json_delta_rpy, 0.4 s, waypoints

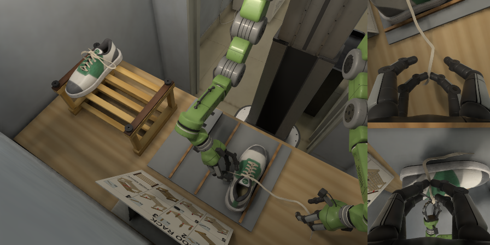R 549 -15 97, 1 68 -73, -100 -1 -3, 0, tips 18 -5 144, 18 10 144, -18 21 147, -18 -21 147. L 536 272 97, 0 -40 -92, -94 32 -13, 53, tips 19 38 147, 18 -31 146, -18 -7 143, -18 7 143. Base. Camera 880 50 1024, -39 -30 -87, -55 84 -4

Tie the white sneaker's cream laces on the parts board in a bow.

{"right": {"position": {"x": -7.9, "y": -7.3, "z": -5.1}, "rotation": {"roll": -15.8, "pitch": 0.9, "yaw": -1.4}, "thumb": {"thumb_x": -0.2, "thumb_y": 9.1, "thumb_z": -4.6}, "index": {"index_x": 0.0, "index_y": -14.8, "index_z": -7.0}, "middle": {"middle_x": 0.0, "middle_y": 0.5, "middle_z": -0.5}, "ring": {"ring_x": 0.0, "ring_y": 0.0, "ring_z": 0.6}}, "left": {"position": {"x": -3.8, "y": 2.5, "z": 7.1}, "rotation": {"roll": -0.1, "pitch": 1.4, "yaw": 2.8}, "thumb": {"thumb_x": 0.0, "thumb_y": 0.1, "thumb_z": 0.0}, "index": {"index_x": 0.0, "index_y": 0.0, "index_z": 0.4}, "middle": {"middle_x": 0.0, "middle_y": 10.6, "middle_z": -5.1}, "ring": {"ring_x": 0.0, "ring_y": -10.9, "ring_z": -4.8}}, "base": {"forward": 0.0, "left": -0.1, "turn_left": 0.0}}
